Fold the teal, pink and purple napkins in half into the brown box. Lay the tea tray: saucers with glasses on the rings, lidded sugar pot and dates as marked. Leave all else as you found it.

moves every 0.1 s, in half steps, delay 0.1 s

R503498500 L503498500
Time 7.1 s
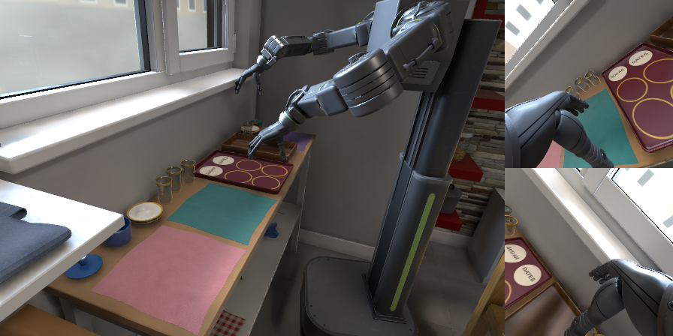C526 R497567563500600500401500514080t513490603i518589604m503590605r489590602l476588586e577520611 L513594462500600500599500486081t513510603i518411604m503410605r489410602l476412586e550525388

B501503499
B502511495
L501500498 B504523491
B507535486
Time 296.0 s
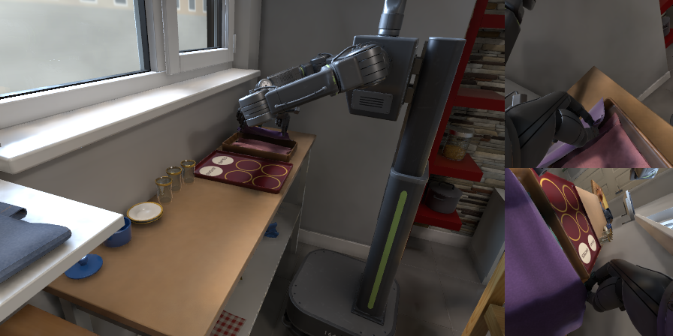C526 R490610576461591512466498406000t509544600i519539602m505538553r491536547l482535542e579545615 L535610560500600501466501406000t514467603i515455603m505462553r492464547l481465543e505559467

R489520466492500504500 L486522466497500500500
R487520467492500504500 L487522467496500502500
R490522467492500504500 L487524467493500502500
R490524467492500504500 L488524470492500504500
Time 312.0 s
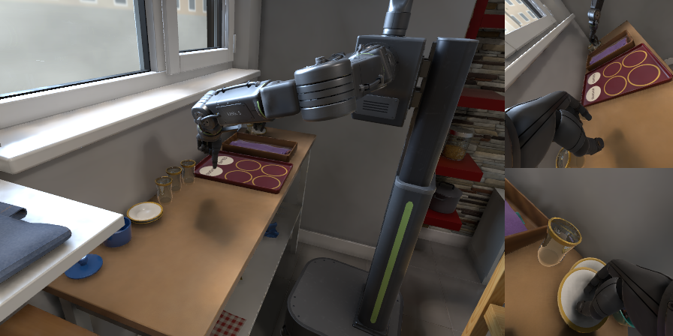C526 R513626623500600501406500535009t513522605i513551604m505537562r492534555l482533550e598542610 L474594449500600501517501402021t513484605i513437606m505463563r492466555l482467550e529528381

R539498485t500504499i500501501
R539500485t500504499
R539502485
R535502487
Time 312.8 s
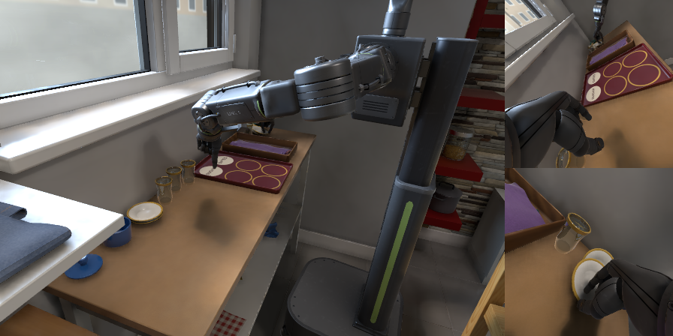C526 R522626619500600500406500535005t513527604i513552605m505537562r492534555l482533550e608542613 L474594449500600501517500402021t513484605i513437606m505463563r492466555l482467550e529528381

hold
hold
hold
hold
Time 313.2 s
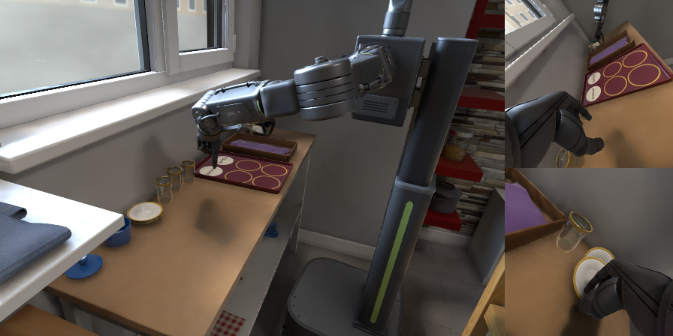C526 R523627619500600500406500535005t513527604i513552605m505537562r492534555l482533550e608542613 L474594449500600501517500402021t513484605i513437606m505463563r492466555l482467550e529528381

hold
hold
hold
hold
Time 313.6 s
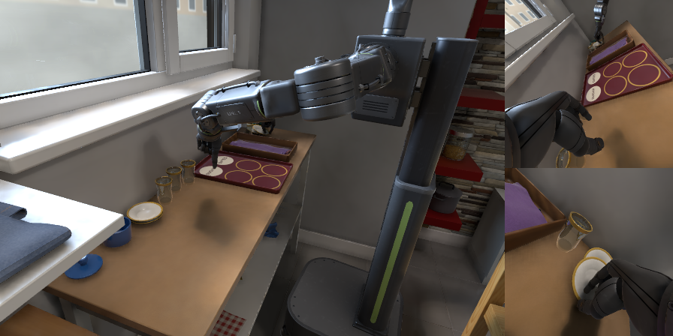C526 R523627619500600500406500535005t513527604i513552605m505537562r492534555l482533550e608542613 L474594449500600501517500402021t513484605i513437606m505463563r492466555l482467550e529528381

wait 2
R503500500
hold
R503502500
hold
R504502498
R508502496
R511500496
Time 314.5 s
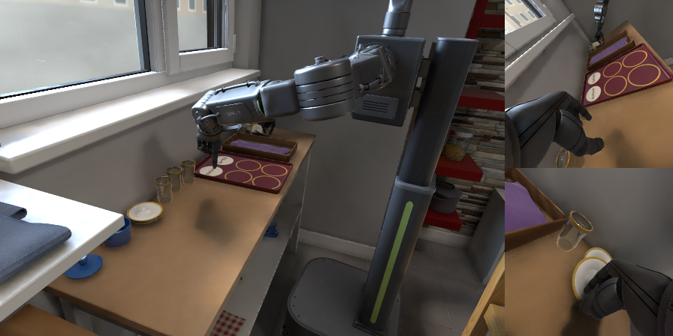C526 R523627619500600500406500535005t513527604i513551605m505537562r492534555l482533550e608543613 L474594449500600501517500402021t513484605i513437606m505463563r492466555l482467550e529528381

R516500495
R518500494
R519500495
R519502492
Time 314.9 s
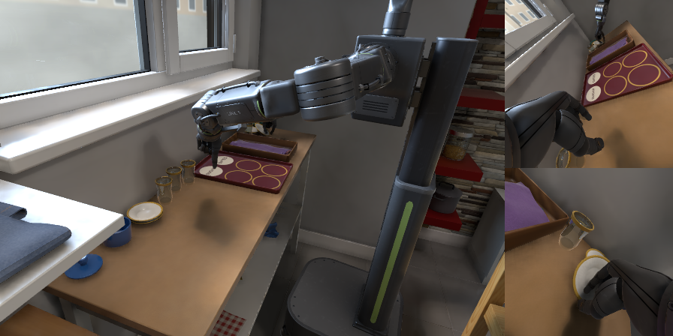C526 R525627618500600501406500535005t513527604i513551605m505537562r492534555l482533550e610543613 L474594449500600501517500402021t513484605i513437606m505463563r492466555l482467550e529528381

R521502493
R521502493
R521502493
R519502492
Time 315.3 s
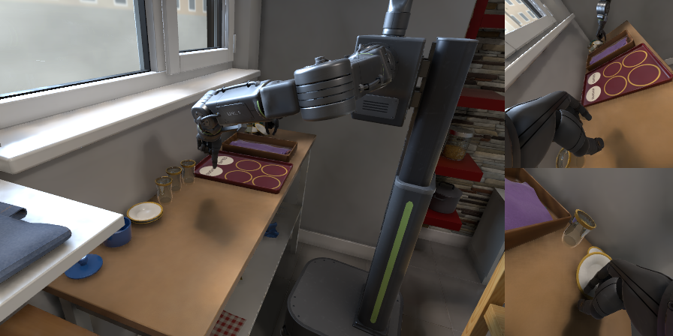C526 R528628617500600501406500535005t513527604i513551605m505537562r492534555l482533550e613543613 L474594449500600501517500402021t513484605i513437606m505463563r492466555l482467550e529528381

R521502493
R521502493
R521502493
R521502493
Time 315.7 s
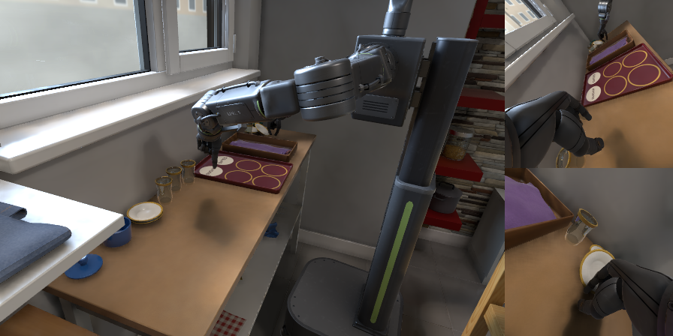C526 R531628616500600501406500535005t513527604i513551605m505537562r492534555l482533550e616543613 L474594449500600501517500402021t513484605i513437606m505463563r492466555l482467550e529528381

R521502493
R521502493
R521502493
R519502492
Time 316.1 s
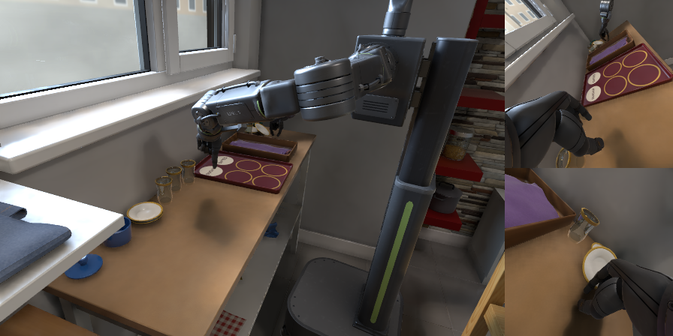C526 R533629615500600501406500535005t513527604i513551605m505537562r492534555l482533550e618543613 L474594449500600501517500402021t513484605i513437606m505463563r492466555l482467550e529528381

R519502492
R521502493
R519502495
R516504495
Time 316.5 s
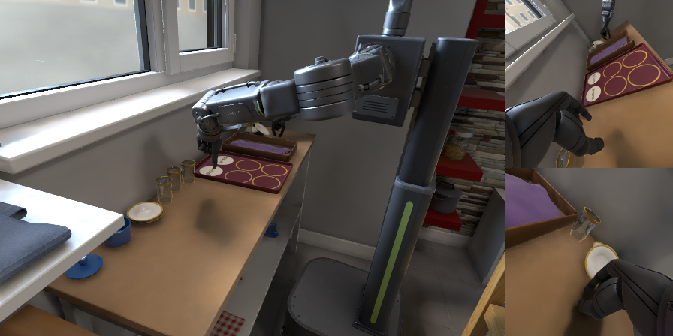C526 R536629614500600501406500535005t513527604i513552606m505537562r492534555l482533550e620543613 L474594449500600501517501402021t513484605i513437606m505463563r492466555l482467550e529528381

R514504495
Ri500498499
hold
R506502499i500495499
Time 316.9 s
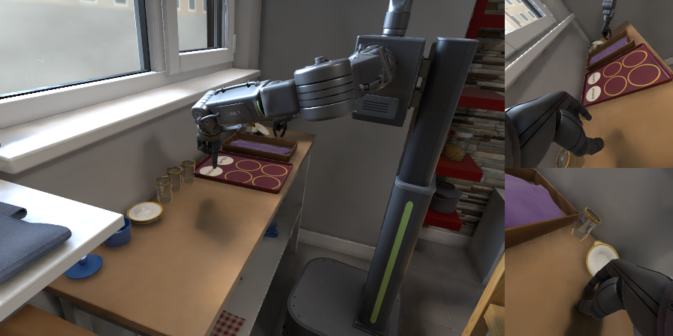C526 R537629613500600501406499535007t513527604i513555606m505537562r492534555l482533550e622543613 L474594449500600501517501402021t513484605i513437606m505463563r492466555l482467550e529528381

R506502499
Ri501494499
hold
hold
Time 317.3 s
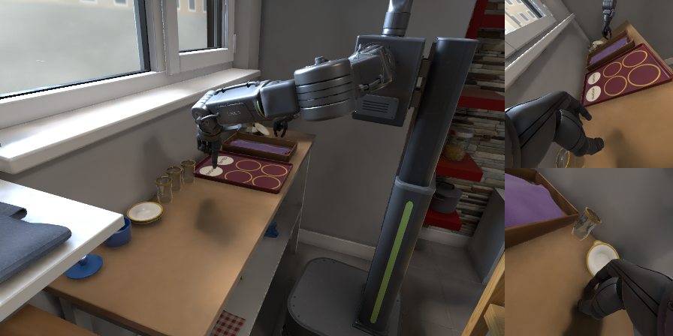C526 R538629613500600501406500535005t513527604i513552606m505537562r492534555l482533550e622543613 L474594449500600501517501402021t513484605i513437606m505463563r492466555l482467550e529528381

R503496500500496500500
R500492500499494502500t500498500i500499499
R500482500500486503500
R497474500501480506500t500497500i500504500
R496466502504474508500t500496500i500506501
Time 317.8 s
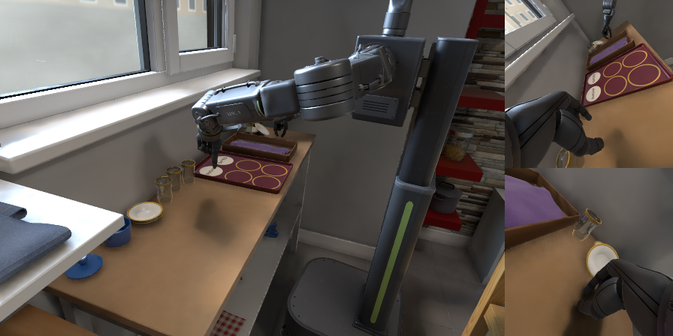C526 R538628613499600500405499531006t513525604i513551605m505537562r492534555l482533550e623542614 L474594449500600501517500402021t513484605i513437606m505463563r492466555l482467550e529528381

R492462504505470509500t500497500
R491466505507466511500t500495500i499506500
R488470506509464512500t500498500i499503500
R488476506509462512500t500495500i500506500
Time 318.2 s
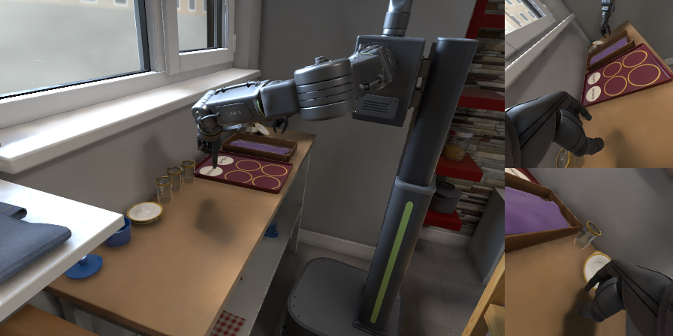C526 R536622614494600503401494515014t513521604i513558605m505537562r492534555l482533550e624538614 L474594449500600501517500402021t513484605i513437606m505463563r492466555l482467550e529528381

R486480505510462513500t500498500i500503500
R486482505512462514500t500494500i500506500
R486484505512462514500t500497500i500502500
R485484506512462514500t500494500i500505500
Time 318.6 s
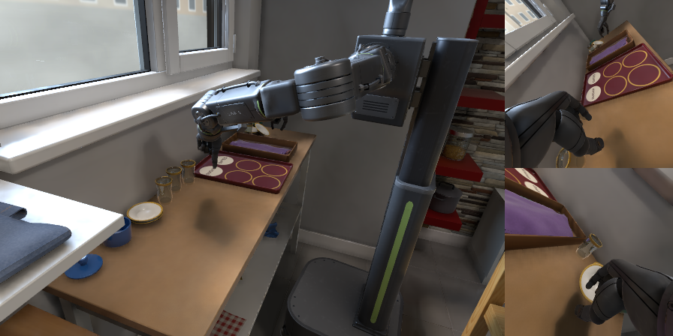C526 R534620615487599506401487494021t513516604i513563605m505537562r492534555l482533550e621534615 L474594449500600501517500402021t513484605i513437606m505463563r492466555l482467550e529528381

R485482509513462513500t500498500i500502500
R486480512513464513500t500494500i500506500e444450500
R487482513513462513500t500498500i500502500e464468497
R490486510514462511500t500494500i500506500
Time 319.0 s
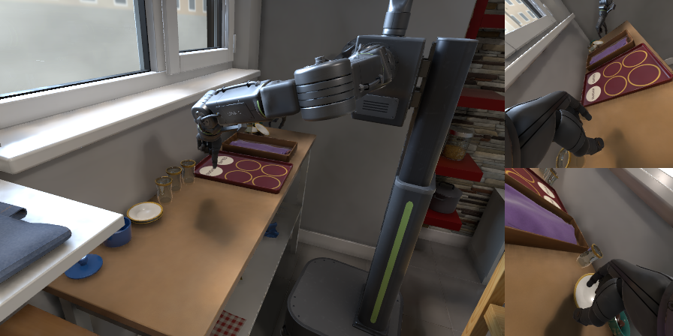C526 R530617616477597509406480471029t512511604i513568605m505537562r492534555l482533550e613525615 L473594449500600501517500402021t513484605i513437606m505463563r492466555l482467550e529528381

R489490507514460511500t500498500i500502500
R488494506517460511500t500493500i500506500e478504498
R486498505517460511500t500498500i500502500e483512499
R485502506519462512500t500493500i500506500e484520498 Le499502502
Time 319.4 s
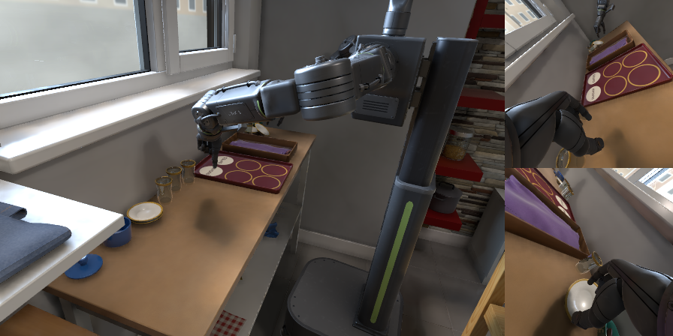C526 R528615618469594512416478451037t512506604i513573605m505537562r492534555l482533550e610525615 L474594449500600501517500402021t513484605i513437606m505463563r492466555l482467550e529528381

R485504506520462510500t500498500i500502500e485524496
R485504506521462512500t500494500i500506500e484526498
R487506507521460512500t500497500i500503500e482528496
R487506507521460512500t500494500i500506500e485530496
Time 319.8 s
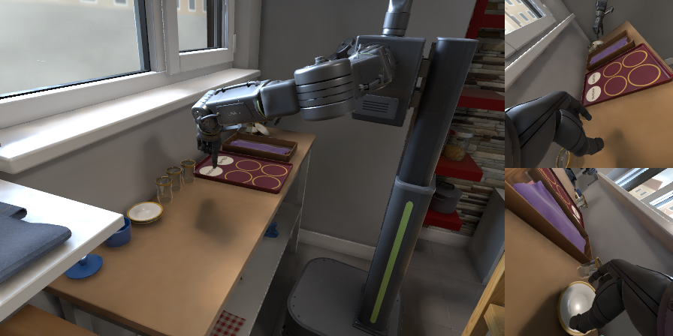C526 R525616619462591514427480434044t512501604i513578605m505537562r492534555l482533550e608529614 L474594449500600501517500402021t513484605i513437606m505463563r492466555l482467550e529528380

R485506509521462512500t500497500i500503500e484528495
R487506507520464510500t500495500i500504500e484530495
R487504507518468509500e486528495
R491502505514474508500i500502500
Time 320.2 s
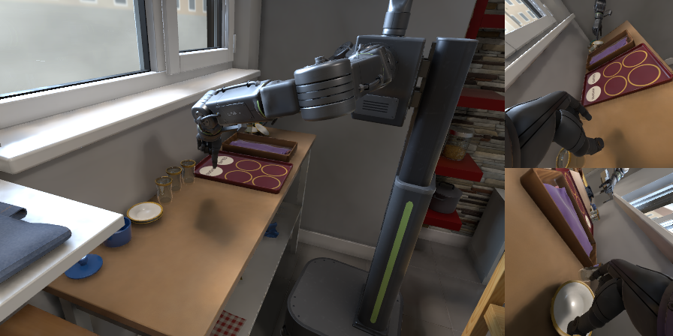C526 R522617620453587515444484419052t512495604i512584605m505537562r492534555l482533550e606533614 L474594449500600501517500402021t513484605i513437606m505463563r492466555l482467550e529528381

R495502504511482506500i500501500
hold
R500500500
hold
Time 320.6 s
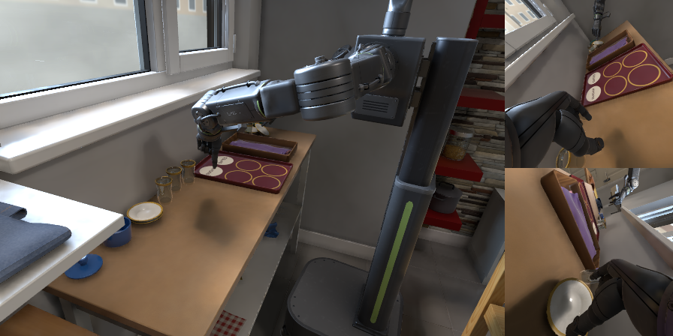C526 R521617620449585515452487413054t512494604i512585605m505537562r492534555l482533550e605535613 L474594449500600501517500402021t513484605i513437606m505463563r492466555l482467550e529528381

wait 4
R502498501
hold
hold
hold
Rt501499500
Rt501496499i501504498m500501504r500500501
Rt500489495i502513494m499510520r499501513l500499504
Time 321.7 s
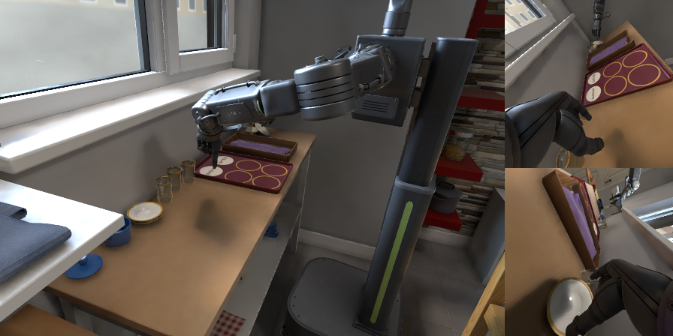C526 R521617621449585515453487413056t513492604i513586605m505537563r492534555l482533550e605535613 L474594449500600501517500402021t513484605i513437606m505463563r492466555l482467550e529528381

Rt499482491i504519490m498539534r497520535l499505524
Rt498481487i504517489m498565524r496555538l495534537
Rt500486489i503513490m499563506r498569519l492567518
Rr501552500l491564497
